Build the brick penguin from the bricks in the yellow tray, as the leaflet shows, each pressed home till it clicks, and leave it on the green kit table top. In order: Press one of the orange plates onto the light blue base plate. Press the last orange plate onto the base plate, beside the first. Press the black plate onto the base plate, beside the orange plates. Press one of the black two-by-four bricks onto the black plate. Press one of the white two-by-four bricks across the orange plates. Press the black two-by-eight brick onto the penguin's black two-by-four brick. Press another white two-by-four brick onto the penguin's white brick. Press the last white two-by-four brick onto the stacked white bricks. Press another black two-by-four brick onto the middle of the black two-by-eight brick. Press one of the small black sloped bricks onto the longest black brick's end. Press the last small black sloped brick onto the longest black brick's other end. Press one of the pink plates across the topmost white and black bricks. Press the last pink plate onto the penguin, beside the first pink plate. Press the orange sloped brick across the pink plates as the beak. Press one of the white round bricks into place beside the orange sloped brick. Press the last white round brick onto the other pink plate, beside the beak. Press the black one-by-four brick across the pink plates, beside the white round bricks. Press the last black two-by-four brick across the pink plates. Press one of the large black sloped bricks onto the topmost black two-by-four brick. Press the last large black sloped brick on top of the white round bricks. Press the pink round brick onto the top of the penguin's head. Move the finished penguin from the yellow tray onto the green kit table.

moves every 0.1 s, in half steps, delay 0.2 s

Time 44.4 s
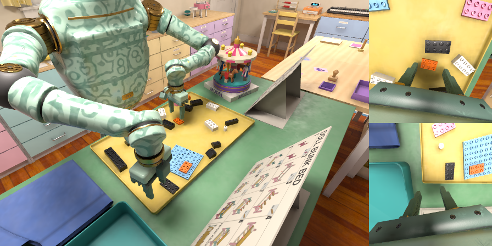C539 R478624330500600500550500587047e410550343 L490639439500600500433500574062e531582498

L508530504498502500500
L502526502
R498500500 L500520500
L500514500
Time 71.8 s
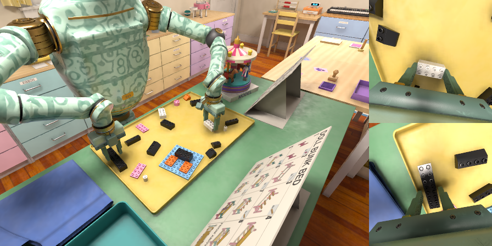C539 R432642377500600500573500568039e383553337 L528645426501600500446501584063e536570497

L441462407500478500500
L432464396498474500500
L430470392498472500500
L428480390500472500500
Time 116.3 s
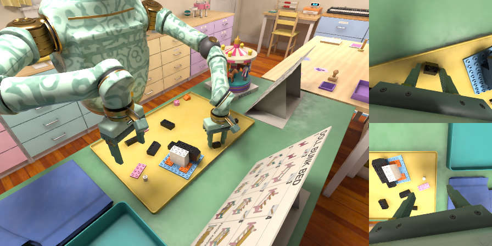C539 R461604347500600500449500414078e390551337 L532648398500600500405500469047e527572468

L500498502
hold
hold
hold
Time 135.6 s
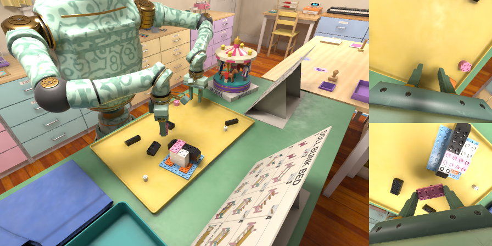C539 R481625393499600501497501400063e416566364 L512637470501600499418501557039e524560538

R557516441498542498500 L476516569500534500500
R540524458496530498500 L483512549500524500500
R523526475496518498500 L489508527500514500500
R509522487 L495506512
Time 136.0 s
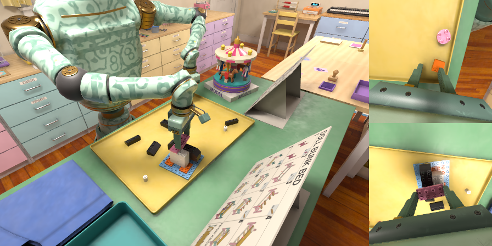C539 R498624376499600501456501410063e427564373 L505641489500600500440500580039e516556554

R502514496
R500506500500500500500
hold
R498500502
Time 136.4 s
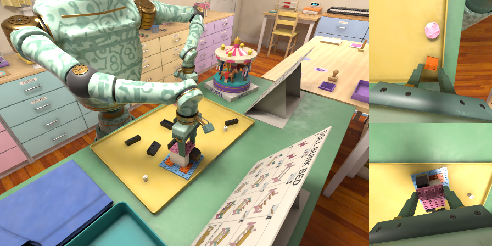C539 R501628372500600500449500414063e430565378 L504642492500600500446500584039e515555557

hold
hold
hold
hold
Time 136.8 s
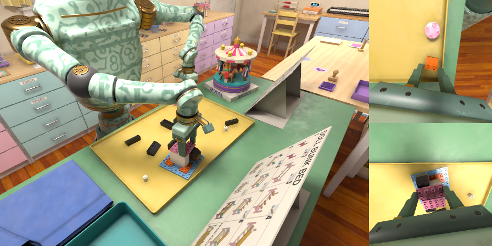C539 R501629372500600500449500414063e430565378 L504642492500600500445500584039e515555557

hold
R496502502 L498506502500502500500
R492506504 L496514502500504500500
R490506505 L498516502
L498512500
R496500502 L498508500
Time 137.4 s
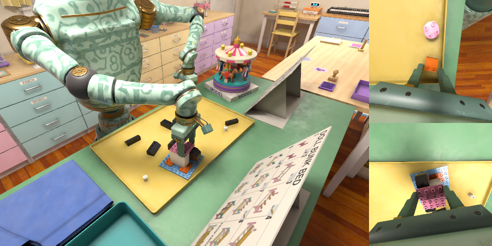C539 R500630373500600500449500414063e429566377 L504644493500600500447500585039e515556556

R496500502 L500504500500500500461
hold
R498504500
R500510500
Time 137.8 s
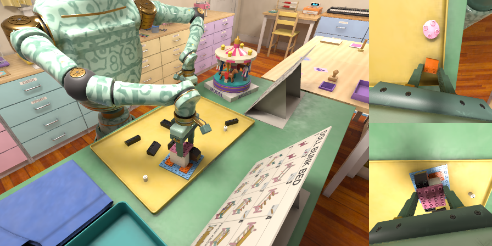C539 R499630373500600500449500414063e428566376 L504646493500600500447500585031e515557556

R500518500
R500524500
R500530500
R500526500
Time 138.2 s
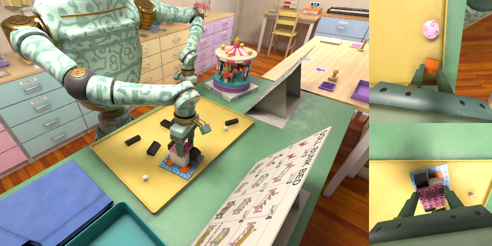C539 R499631373500600500449500414063e428566377 L504646493500600500447500585031e515557555

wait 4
L502500498
hold
hold
R498510500 L501484488
R498502500500500500511 L501466478500498500500
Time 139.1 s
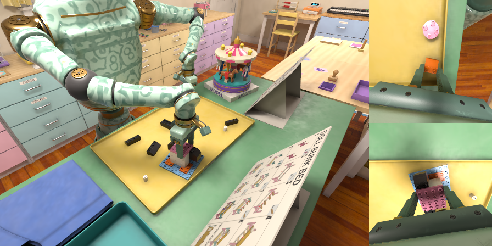C539 R499632373500600500449500414063e428567377 L504646493500600500447500585031e515557555

R498500500 L498440460502496500500
R500496502 L493420442502494500500
R500482502 L491416418500490500500e538498434
R498468498500502500500 L490424398500488500500e549498403
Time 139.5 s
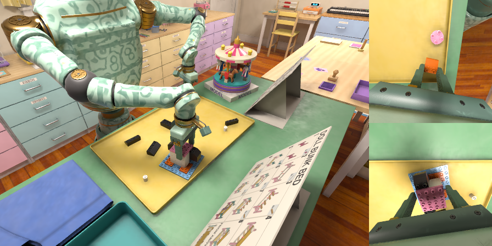C539 R499632373500600500449500414074e428567376 L504636486500600500445500584031e517556554

R493458486502508500500 L489448382500488500500
R488456473500516500500 L487472371500486500500
R477472451500532500500 L486488367500484500500
R464488426500548500460 L486496367500484500500
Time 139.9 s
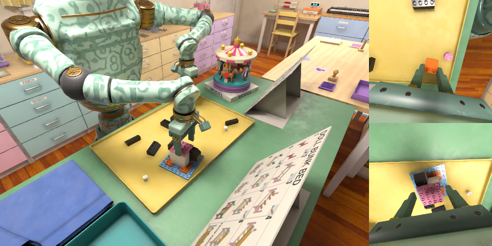C539 R499625372500600500445500416074e427565374 L502623464500600500438500578031e526557534

R450498399502566502460 L486500365498486500500
R443500379500578502477 L486500365498486500500
R443500379500578500500 L488500364498484500500
R448500393500570500500e470486474 L488500366498484500500
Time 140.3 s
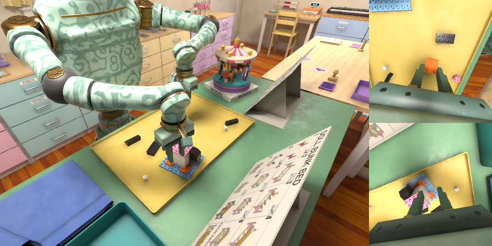C539 R490623353500600500417500445034e420562367 L499622435500600501430499571031e529558503

R457500414500556502500 L488500366496484498500
R471500440498540502500 L488502366496486498500
R482506467498522500500 L489502368498486500500
R491510484498510500500 L489502376498486500500
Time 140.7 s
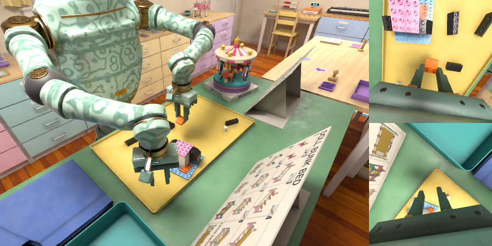C539 R480623332500600501401500490031e414560361 L497622406500600501422499562031e521559477

R498508496 L492500390496486498500
R500502502500500500500 L495500408496490496500
L496502432496492498500
L497504452498494498500
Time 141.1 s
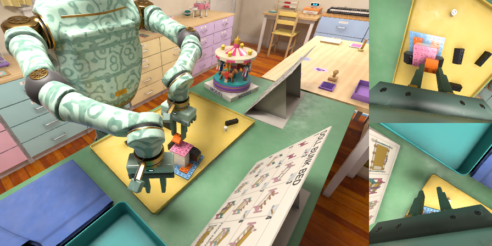C539 R478624329500600500400500497031e414561361 L494622381499600501416499554031e504559454

L500510472
L503512488
L504510498
L502504502
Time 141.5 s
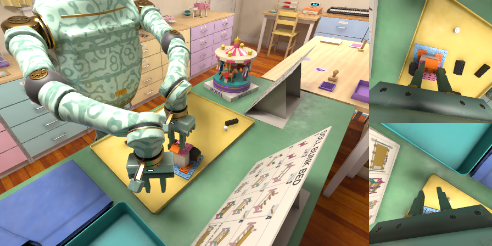C539 R478624329500600500400500497031e414561361 L494623371500600501414499552031e489559443

hold
hold
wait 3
L498498502
hold
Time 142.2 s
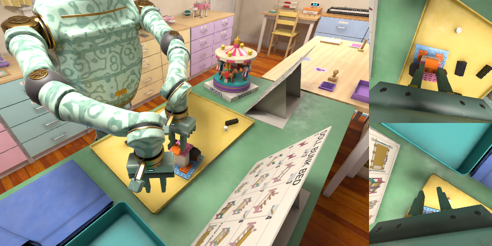C539 R478624329500600500400500497031e414561361 L494624371500600500414500552031e488560443

hold
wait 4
L498502502500498500500
L500504504
L500506504
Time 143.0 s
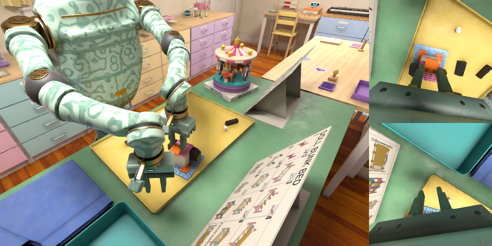C539 R478624329500600500400500497031e414561361 L494624372500600500414500552031e489560443

L500504502
L498506500
L498508500
L500510502
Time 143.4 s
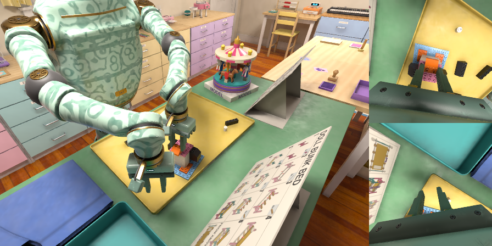C539 R478624329500600500400500497031e414561361 L494625372500600500414500551031e489560443

R500500500 L500514502
L500516502
L500520500
L500522500
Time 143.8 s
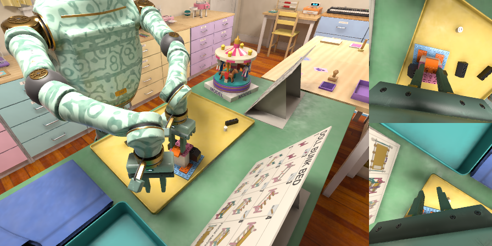C539 R478624329500600500400500497031e414561361 L494626372500600500414500551031e488561443

hold
hold
L500508502
L500500502500500500511
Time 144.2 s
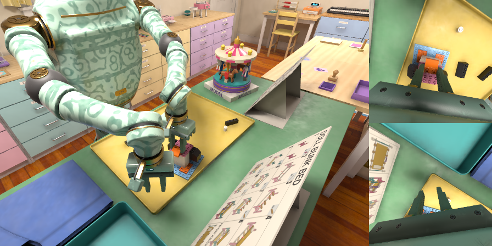C539 R478624329500600500400500497031e414561361 L494627372500600500414500551031e487561443

L500498502
hold
hold
L500496500
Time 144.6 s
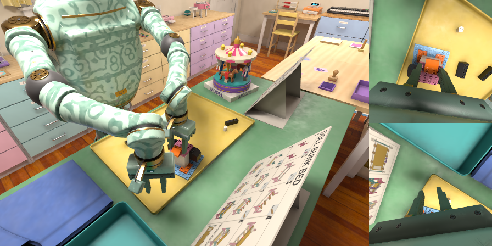C539 R479625329500600500400500497031e414561361 L494627372500600500414500551042e488562443

L500488500
L498476500
L500470502
L500472502
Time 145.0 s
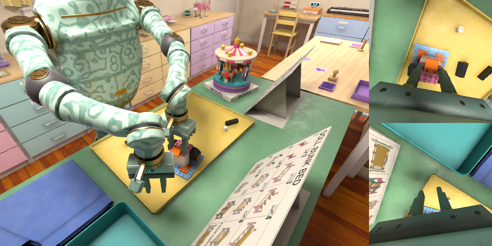C539 R478624329500600500400500497031e414561361 L494627372500600500414500551042e488561443

L500482502
hold
hold
hold
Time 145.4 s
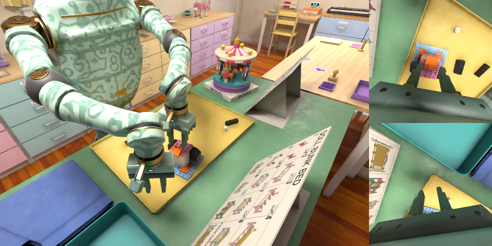C539 R478624329500600500400500497031e414561361 L494621372500600500414500551042e490559444

B501500500
B504500500
B509500500
B513500500
B516500500
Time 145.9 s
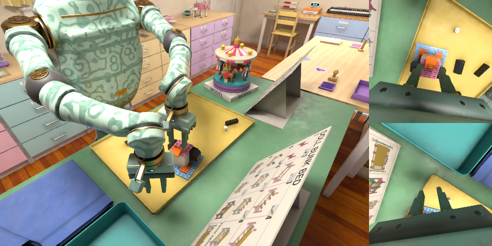C539 R479624329500600500400500497031e415561361 L494620372500600500414500551042e491559443

B517499500
B516499500
B515500500
B513500500
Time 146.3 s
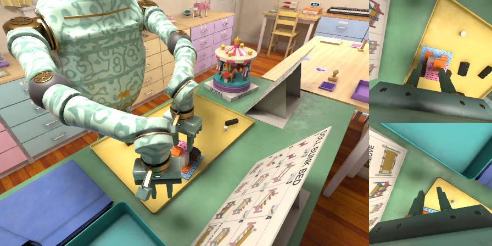C539 R484624324500600500400500497031e419561356 L499621367500600500414500551042e495559439

B509500500
hold
hold
hold
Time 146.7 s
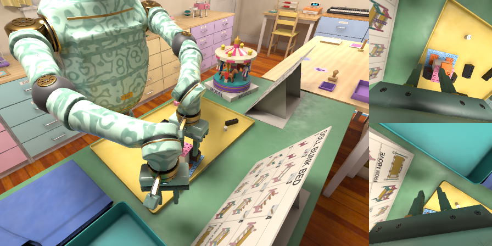C539 R488625320500600500400500497031e423561352 L503621363500600500414500551042e499559435

hold
hold
L507498510
L513498521500498500500
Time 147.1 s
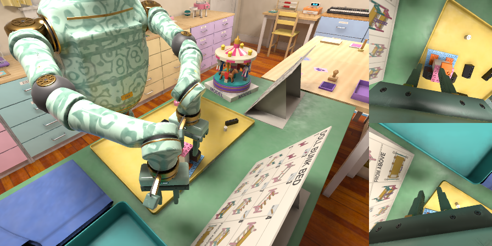C539 R487624320500600500400500497031e423561352 L503621363500600500414500551042e499559435

L526500539500496500500
L541502558500496502489
L559506579500494502500
L570514596500492500500
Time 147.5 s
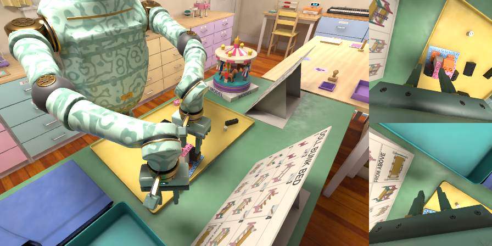C539 R487624320500600500400500497031e423561352 L505621366500600500414500550042e506559440

L576526610500490500500
L581536616502490500500
L583542616502490502500
L580548612502492502500e542516606
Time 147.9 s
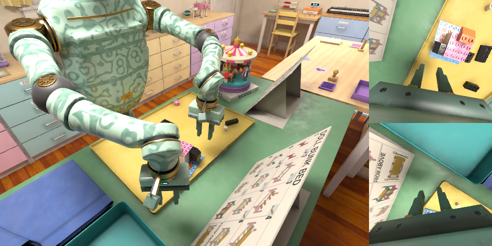C539 R487624320500600500400500497031e423561352 L518623384500600499411501546031e524562459

L574548602500492500500
L563546587500492500500
L548540567500494500500
L533534548
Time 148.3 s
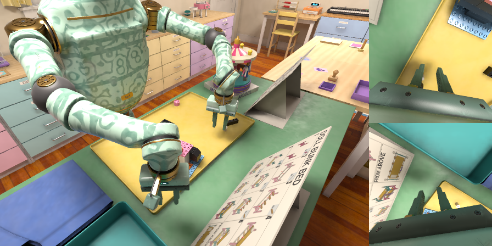C539 R487624320500600500400500497031e423561352 L537634410500600500408500539031e534566482

L518522527502498500500
L509512512
L502504504
hold
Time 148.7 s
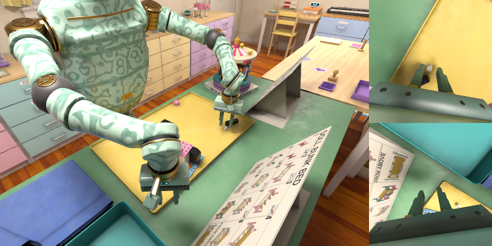C539 R487624320500600500400500497031e423561352 L545641421499600500407499536031e535569491

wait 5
L498500500
hold
L498498500
hold
hold
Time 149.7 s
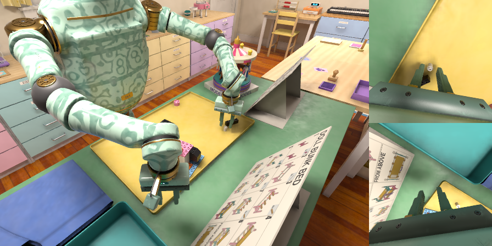C539 R487624320500600500400500497031e423561352 L545642422499600500407499536031e535570491

L500510498
L498520498
L498524500500500498500
L500520500
L500512500
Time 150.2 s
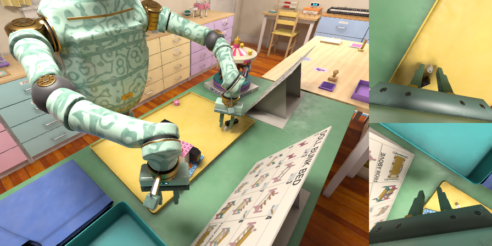C539 R487624320500600500400500497031e423561352 L545644421499600501407499536031e534571490

L500506500
hold
hold
L498498502498500500469
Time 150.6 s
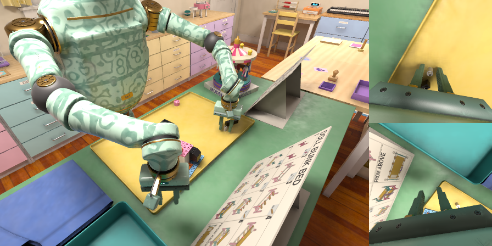C539 R487624320500600500400500497031e423561352 L545647421500600500407500536031e534572490

hold
hold
hold
hold
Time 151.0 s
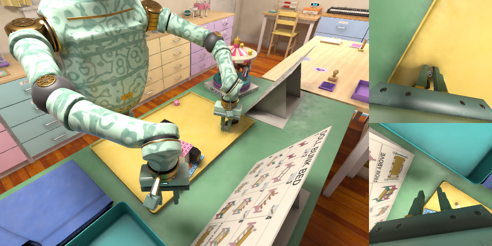C539 R487624320500600500400500497031e423561352 L545647421500600500407500536015e534572490

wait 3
L494490492500494500500
L485478481500486500500
L470462464502474500500
L457450448502462500500
L442444429500446500500
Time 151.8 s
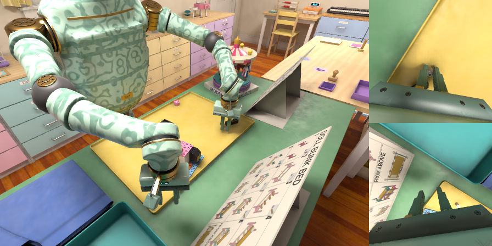C539 R487624320500600500400500497031e423561352 L544645420500600500405500531014e534572489

L429442412500434502500
L422442402500428502500
L418444396500424500500
L416454397500422500500
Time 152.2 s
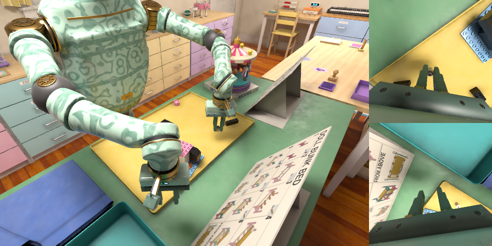C539 R487624320500600500400500497031e423561352 L532634405500600500400500494014e532566476

L418468400500424500500
L425482408500430500500
L435492422498440500500
L451498441498454500500
